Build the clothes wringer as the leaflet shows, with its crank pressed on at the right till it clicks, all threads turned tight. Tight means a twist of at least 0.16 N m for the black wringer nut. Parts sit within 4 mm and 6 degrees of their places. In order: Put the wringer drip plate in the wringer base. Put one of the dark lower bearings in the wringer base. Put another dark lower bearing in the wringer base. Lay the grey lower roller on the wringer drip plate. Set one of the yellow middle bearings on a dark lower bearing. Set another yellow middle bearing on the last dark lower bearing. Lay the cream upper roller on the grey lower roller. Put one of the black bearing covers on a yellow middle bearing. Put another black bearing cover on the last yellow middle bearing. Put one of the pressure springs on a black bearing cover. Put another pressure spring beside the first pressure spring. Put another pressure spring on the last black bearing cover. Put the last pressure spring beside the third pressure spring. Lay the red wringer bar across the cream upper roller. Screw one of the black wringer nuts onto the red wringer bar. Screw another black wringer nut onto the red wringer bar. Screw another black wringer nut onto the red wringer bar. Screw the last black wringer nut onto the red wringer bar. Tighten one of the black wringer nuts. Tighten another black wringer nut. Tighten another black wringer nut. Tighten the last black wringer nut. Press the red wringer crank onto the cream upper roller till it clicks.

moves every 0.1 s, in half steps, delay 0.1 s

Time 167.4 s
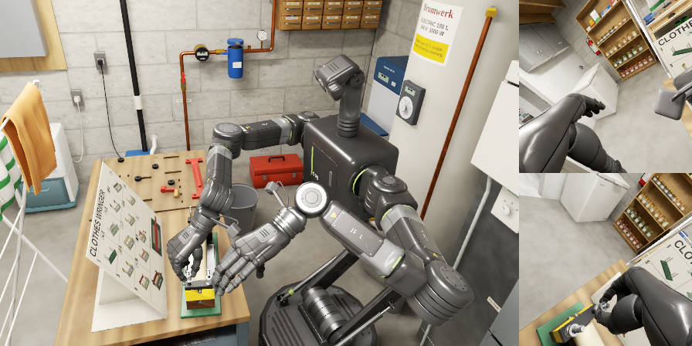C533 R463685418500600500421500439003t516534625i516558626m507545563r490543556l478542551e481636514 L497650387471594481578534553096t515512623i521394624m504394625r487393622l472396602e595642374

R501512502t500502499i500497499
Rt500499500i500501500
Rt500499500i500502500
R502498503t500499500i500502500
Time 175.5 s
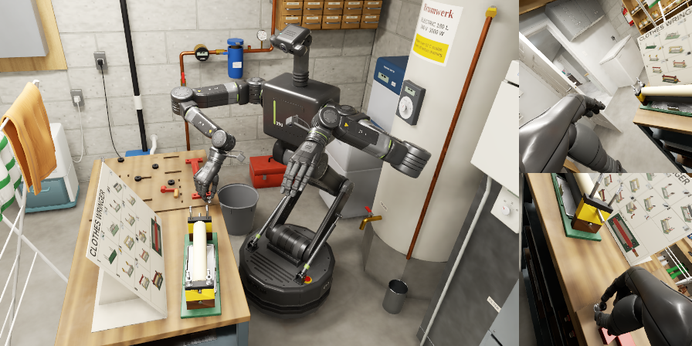C533 R461711539500600500439500420005t515533625i515562626m506543574r490540566l478539559e427647619 L532650473483594470547534581096t515512623i521394624m504394625r487393622l472396602e625642504

Rt500502499i500496499
Rt501506498i501493498m500500499r500500499l500500499
Rt501510496i501490496m500500497r500500497l501500497
hold
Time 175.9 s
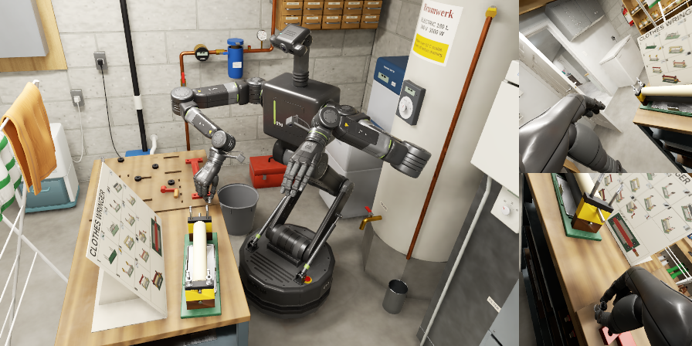C533 R461711538500600500439500420003t515534625i516559626m506543575r490540566l478539559e427646619 L532650473483594470547534581096t515512623i521394624m504394625r487393622l472396602e625642504

Rt501510497i502490497m500500497r500500497
Rm500500497r500500497l501501498
Rm500500497l501501498
Rm500500497r500500497l500500498
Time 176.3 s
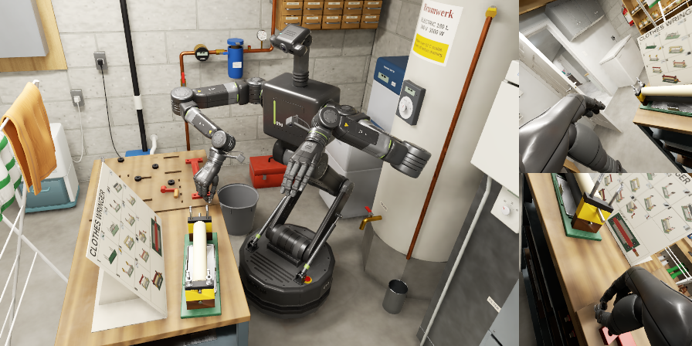C533 R461711538500600500439500420002t515534624i516559626m506544571r490540562l479539556e427647619 L532650473483594470547534581096t515512623i521394624m504394625r487393622l472396602e625642504

R501486502m500500497r500500497l500500498e501486497
R500464500
R496446482m500500497r500501497l500501498
R489440455
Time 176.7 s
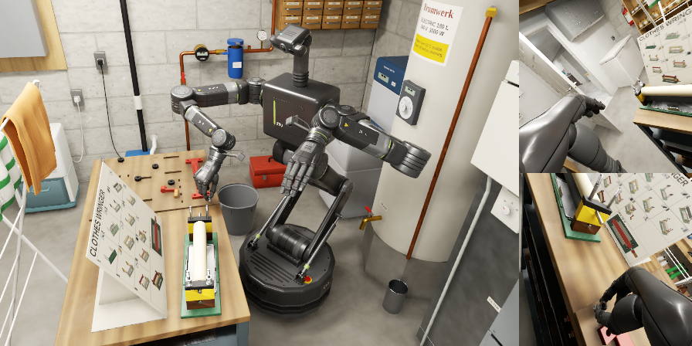C533 R461708538500600500439500420002t515534624i516559626m506544567r490540559l479540553e427644619 L532650473483594470547534581096t515512623i521394624m504394625r487393622l472396602e625642504

R486438431m500500497l500501498
R484436416e527466448
R483434407m500501498r499501499l500501499
R482432405498500501500
